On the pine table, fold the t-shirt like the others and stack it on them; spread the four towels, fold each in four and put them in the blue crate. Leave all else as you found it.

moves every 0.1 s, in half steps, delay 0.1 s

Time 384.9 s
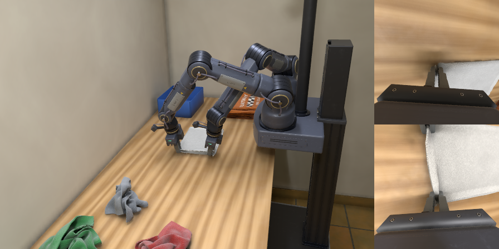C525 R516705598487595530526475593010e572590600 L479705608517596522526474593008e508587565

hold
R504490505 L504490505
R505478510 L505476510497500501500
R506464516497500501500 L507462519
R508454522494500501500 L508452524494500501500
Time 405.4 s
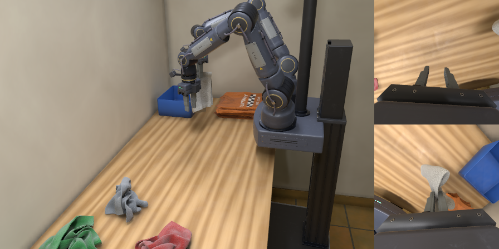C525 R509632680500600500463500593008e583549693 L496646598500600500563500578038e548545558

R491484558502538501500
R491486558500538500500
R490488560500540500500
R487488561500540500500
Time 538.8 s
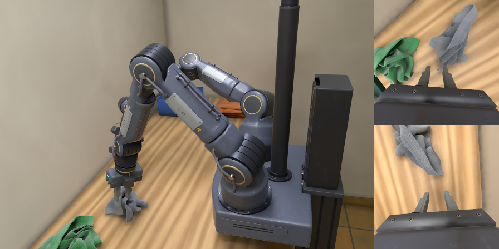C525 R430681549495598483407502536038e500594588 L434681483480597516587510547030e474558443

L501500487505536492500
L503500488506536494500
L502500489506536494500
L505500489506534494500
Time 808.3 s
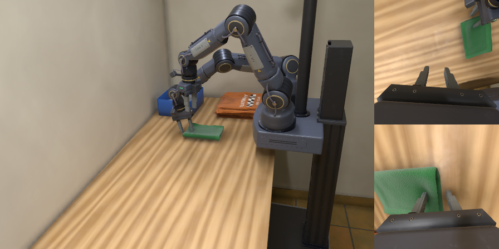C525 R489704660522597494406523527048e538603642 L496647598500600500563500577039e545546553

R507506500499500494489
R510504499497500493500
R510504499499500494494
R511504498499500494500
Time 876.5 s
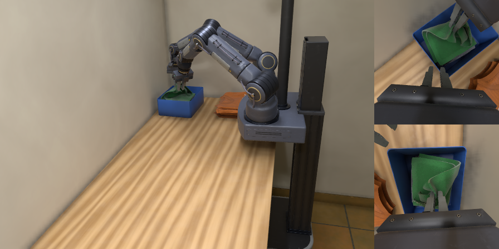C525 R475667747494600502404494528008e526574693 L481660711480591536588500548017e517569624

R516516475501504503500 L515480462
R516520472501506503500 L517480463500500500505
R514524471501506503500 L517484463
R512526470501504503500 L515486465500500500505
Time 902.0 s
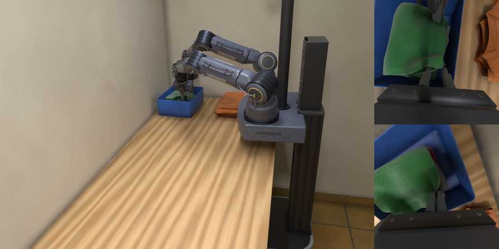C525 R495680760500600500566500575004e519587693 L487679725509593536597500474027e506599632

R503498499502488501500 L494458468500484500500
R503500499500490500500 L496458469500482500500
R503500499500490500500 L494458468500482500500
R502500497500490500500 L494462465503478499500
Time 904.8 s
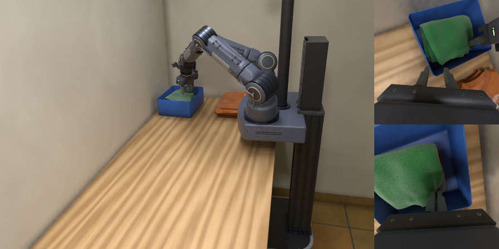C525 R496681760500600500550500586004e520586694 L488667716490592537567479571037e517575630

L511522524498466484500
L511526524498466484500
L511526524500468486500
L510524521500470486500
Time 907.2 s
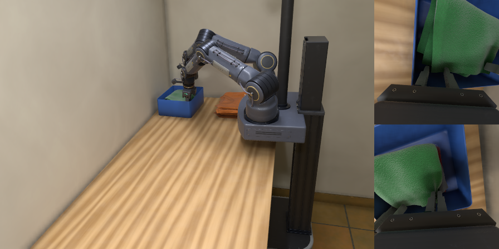C525 R496681760500600500550500586004e520586694 L491689726494595531527471592037e519592645

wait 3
L501498498
L501498498500500500497
hold
L504498498504500498493
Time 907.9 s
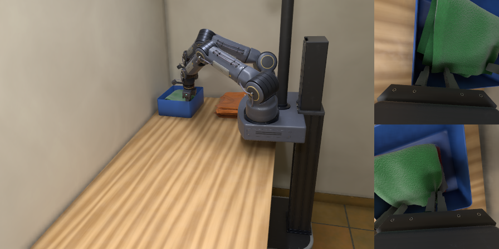C525 R496681760500600500550500586004e520586694 L491689726494595531527471592037e519592645

L504498500512500496500
L503498502519500496489
L503498502522500495500
L503498502518500495496
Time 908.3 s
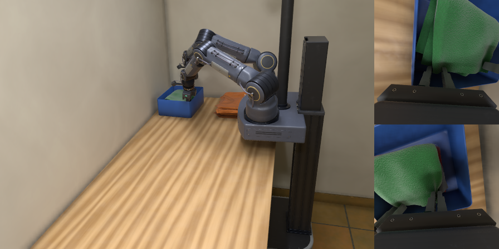C525 R496681760500600500550500586004e520586694 L491689726497591542526460588026e515592641

L502496504512500496500
L502496504507500497495
L503498502503500499500
L502498501502500501494
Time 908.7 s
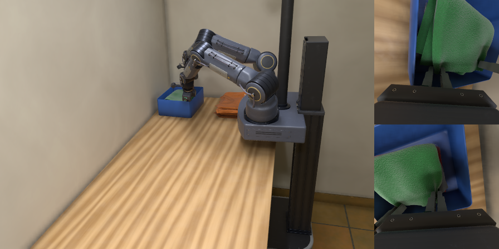C525 R496681760500600500550500586004e520586694 L492689727499588547525455586017e513593639

L503498502
L502498504499500502494
L502496504494500501494
L503496502493500500500
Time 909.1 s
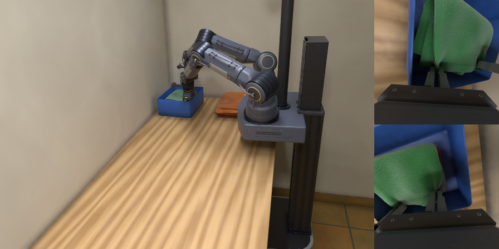C525 R496681760500600500550500586004e520586694 L492689728498589546525456586009e514593640

L503496502
L503496502499500502495
L503498499
hold
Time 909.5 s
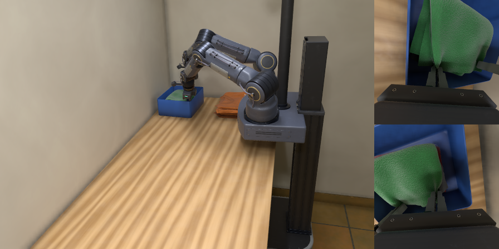C525 R496681760500600500550500586004e520586694 L492689729498590544525458587005e515593641

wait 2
R502498497499500502500 L501494498
R500496496497500501500 L499488497497500501500
R499494497494500501500 L499480497
R499494497494500501500 L497478498496498502500
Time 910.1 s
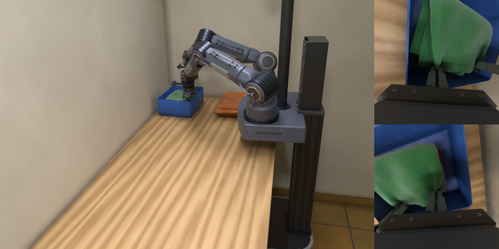C525 R496680760500600499551501586004e520586695 L492687729498590543526459587005e516592641

R499492497493500503500 L494474498496498502500
R498492496493498503500 L494472498495500504500
R498490496491498503500 L492470497495500504500
R496490495491498503500 L492472497494500506500
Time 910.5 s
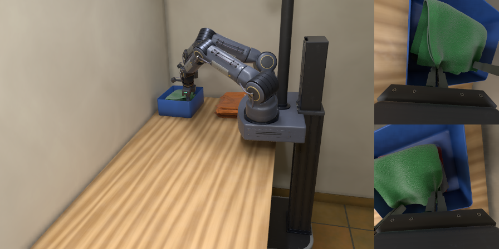C525 R496679760498600494550506586004e521585698 L491683729496591541526462589005e518589642

R495488497491498503500 L488472497494502506500
R493488496493498503500 L488474497493502507500
R493488496493498503500 L488478497493502507500
R493490496 L491482496496502507500
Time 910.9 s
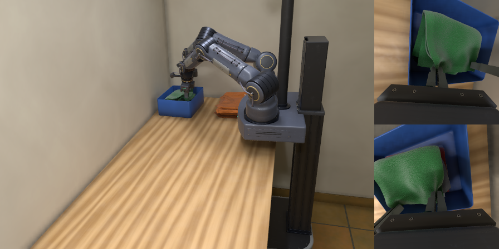C525 R494677760496599488549512586004e522585700 L488677729492593536528467590005e520587643

R495492497496500502500 L491486496497500505500
R496494495497500501500 L493490496498500503500
R499496497497500501500
L501496498
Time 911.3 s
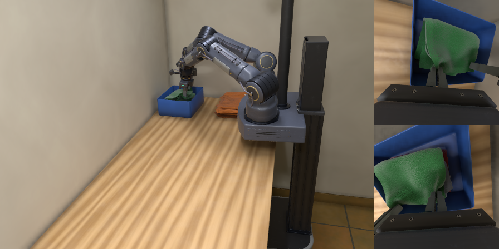C525 R493676759496599486549515586004e522585702 L486675729490593535530470591005e521587643

hold
hold
hold
R498494496 L497494498499500502500
R495490497497498501500 L492488497498502503500
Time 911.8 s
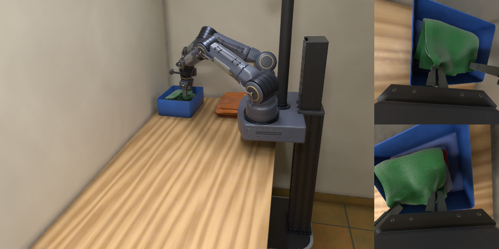C525 R493676759496599485549515586004e522585702 L486675729490593535530470591005e521587643

R492488497496498500500 L485480497497502505500
R491486499494500498500 L482476498497502508500
R489484498492500497500 L477472499496500509500
R489482498491500499500 L475472498496500509500
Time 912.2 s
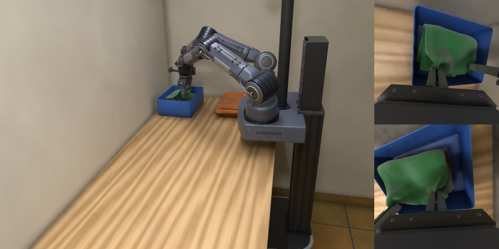C525 R491674759497598482548517586004e522585704 L483671729486593533532473591005e522586644

R488484497493498500500 L475472498497502508500
R486482496494498498500 L473472497497502508500
R486482496 L472472499498500506500
R487482499497498498500 L471472500500502507500
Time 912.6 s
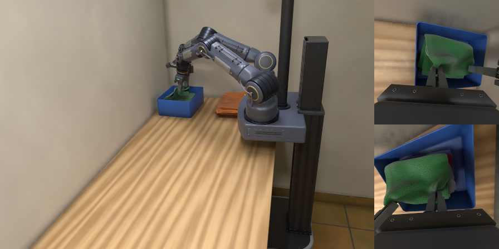C525 R488671759498597477548521585004e522586707 L477666729481593531534476591005e522587645

R487484499496498500500 L471474500501502506500
R488486497494498498500 L472476499501502506500
R493492496496498500500 L479488496500502504500
R498498496497496501500 L487498494497504505500
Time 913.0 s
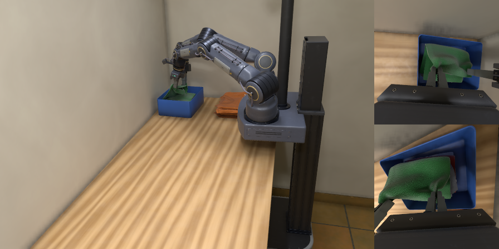C525 R485668759500597474547523585004e522588709 L471661730479592532536477590005e521588645

R505508496 L499514490497504505500
R512516496501498503500 L509526489496504502500
R519520496502500504500 L515534488496504502500
R519518496503498507500 L516534489494504501500
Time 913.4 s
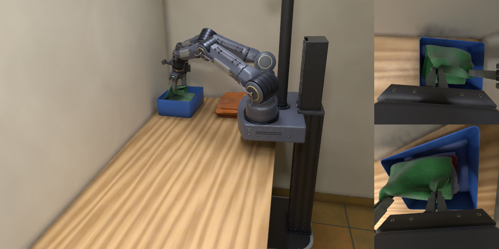C525 R486670758499596473545525586004e522588708 L471665729478593531539479590005e521589645

R519518496503498507500 L516530489496502502500
R521518497503500507500 L519532489496502502500e497506501
R523518498504500505500 L519532489496502502500
R523516498502498504500 L519530489493500503500
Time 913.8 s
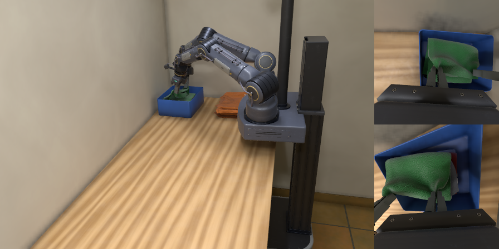C525 R489675758494596474544526586004e523586707 L475672728478593529541482589005e521589645

R524514496 L519530489493500503500
R524514496501498503500 L519530489493502503500
R521512497 L518528487
R520510499502498501500 L515524488496502502500
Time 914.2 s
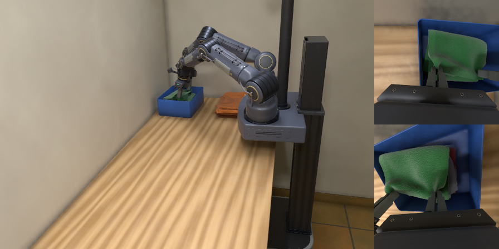C525 R493678757492596474542526587004e523585707 L478678727477594526543486589005e523590647

R517506499 L514518490496500502500
R513504499 L508514491496500502500
L505508492
hold
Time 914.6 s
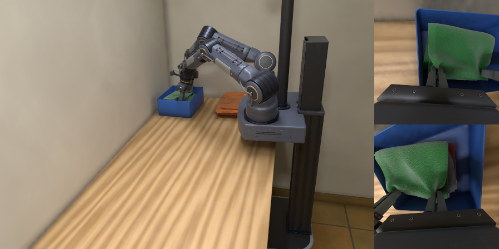C525 R495680756492596474542527587004e523585706 L480682726476594525543487589005e524590648

hold
hold
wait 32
R511502498 L503508495502500494500
R518504495 L508516495503502488500
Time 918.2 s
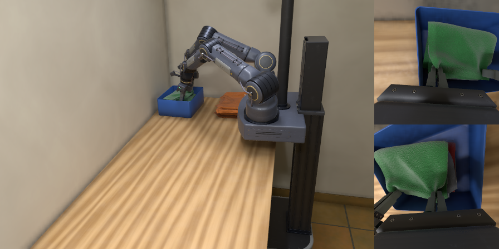C525 R496680756492596475542526587004e523585706 L481682726478594525544486589005e523591647

R515504495
R508500498
hold
L500500496
hold
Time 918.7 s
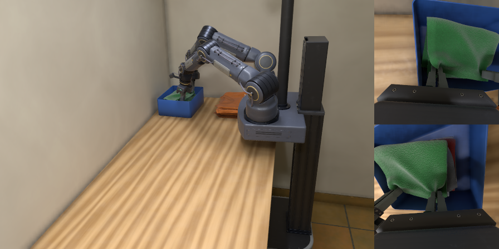C525 R497681756492596475542526587004e523584706 L481684726482595527544484588005e521592647

hold
R504498500501498498509 L500500496498500499508
hold
R504498500503500499510 L502500494500498500510
R505498503502500501505 L502500494500498500505
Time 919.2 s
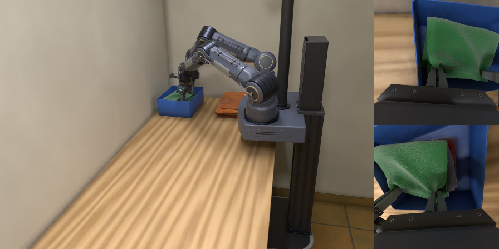C525 R497681756493597475542526587012e523585706 L481684726483595526543483589011e521593647

R503496502500500500504 L503498495500500500505
R503496502 L502498497
R505496503500500500509 L500498496499500502508
R506494506 L502496494
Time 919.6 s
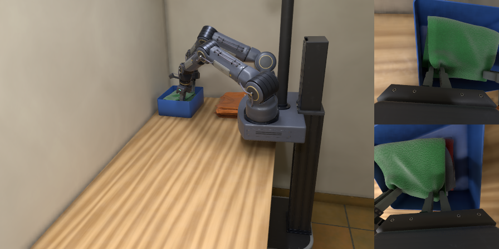C525 R497680757493597475542526587023e523585707 L481684725482595526543484589011e521592646

R506492506500500500503 L503494495500500500515
R506488506 L502488494
R504482505 L500482493
R502474504 L500474493
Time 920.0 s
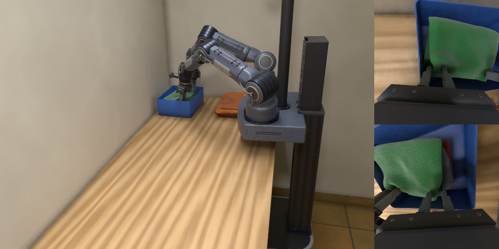C525 R498678759493596475542526587026e524584708 L481682724482595526543484589026e521591646

R502470501503498499500 L500472493
R502470501506498499500 L500468493502502501500
R501470498507498500503 L501468491503502499503
R501470498507498500500 L504470491503502499500
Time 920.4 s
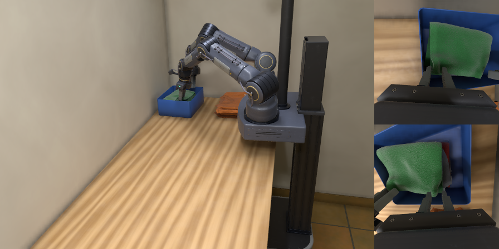C525 R498672759493597478541523588026e525581705 L481676723483595527544483588026e521586643

R499470497507496500500 L504470491503502499500
R500474496507496497500 L504472493502504501500
R499478494506498499500 L502476494
R499484494 L504484493503502499500
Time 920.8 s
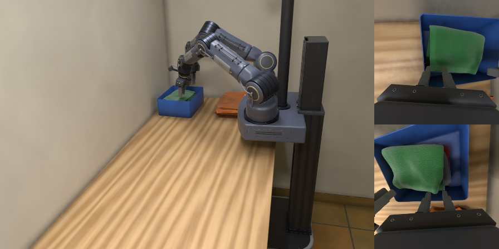C525 R498668759495598482539519590029e525578702 L481671722483594528546482587029e521582641

R500488496503500499500 L503486495
R500492496
hold
hold
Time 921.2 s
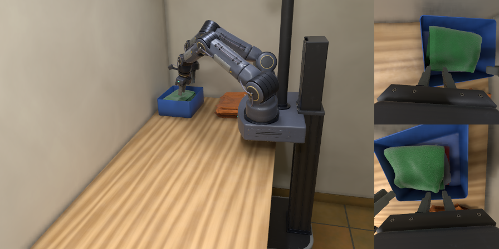C525 R498666759495598483539518590029e526577701 L481670722483594529546481587029e521581640

hold
R499486494503498499503 L503488485499502502503
R495474492506496499505 L504478472501506503504
R491462487507496500500 L505466458502508501500
R489456484510494499507 L509462449502510501503
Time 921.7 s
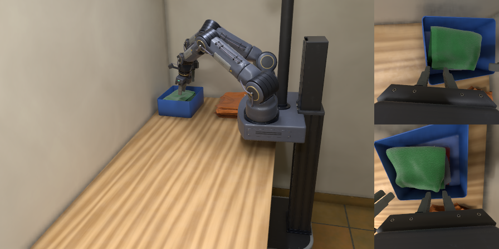C525 R496661757496599487537514592033e526575698 L482665716484594530550481585037e521576635

R485452479511494498500 L512456441501512503500
R481452474511494498500 L514456433501512503500
R479458470511494498500 L515458429497510501500
R476462468511496498500 L518458428496510500500
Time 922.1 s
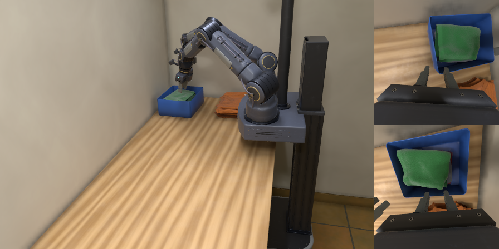C525 R493653753498600493534507594036e528571690 L484658704484594532556482581037e521565623

R478470467509496497500 L518464435496508500500
R482476469508496498500 L517472444496506500500
R486482474506498499500e505494477 L514480456496506500500
R491488480503498499500 L511486469496504500500
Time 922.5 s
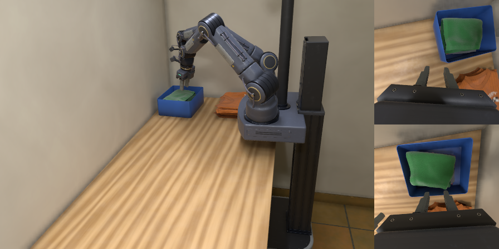C525 R488648747500600499532501595036e528570682 L487652693486594530560484578037e523558613

R496494488 L506492483
R499496494
R501498498
hold
hold
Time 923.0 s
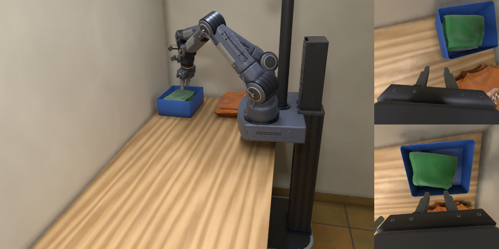C525 R487647746500600499531501595036e529570682 L488651691486595528560485578037e524557612

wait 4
R507500493502500504504 L501496484498500499500
R513502487503500507508 L501494465496500500500
R521504478503500509500 L501490446494500498500
R525506476504498512513 L500490433491500496500
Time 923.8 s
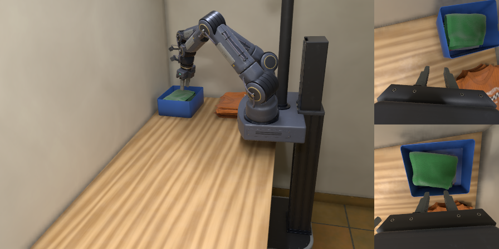C525 R489648744497600501531500595036e531567678 L488650687487596527561487578037e524555608

R528510471506498513500 L500490422489500495500
R528512468506498516505 L500490415489500495500
R528514468506496516500 L500488412489498495500
R528514468504496517505 L497490408489498495500
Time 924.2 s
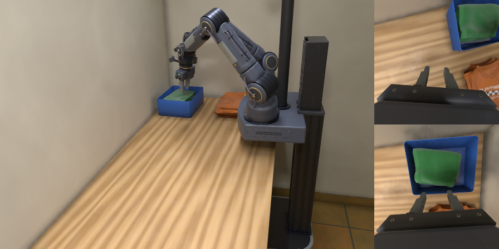C525 R494651739486599504530500596054e537561671 L487649671490598520560490579037e526551599

R527516470504498517500 L496492410489498495500
R525518473505500515500 L497494412489500495500
R525520473505500515500 L497494412492498495500
R523520472505498515504 L495496411492498495500
